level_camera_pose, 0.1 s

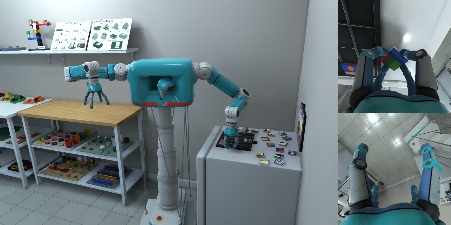R -449 422 1507, 0 100 0, 99 0 -14, 126, tips 0 -73 123, 72 0 123, 0 72 123, -72 0 123. L 351 717 1479, 0 100 -1, 50 -1 -87, 40, tips 0 25 123, 27 0 123, 0 -28 123, -26 0 123. Base. Camera 756, -1 31 95, 100 4 0
R388605627500600500599500486126t500500500i500500500m500500500r500500500 L588679620500600499550499413040t500500500i500500500m500500500r500500500 B500500500

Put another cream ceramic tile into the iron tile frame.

L590679628500600499511499401025t500489496i485500494m500516494r517500494
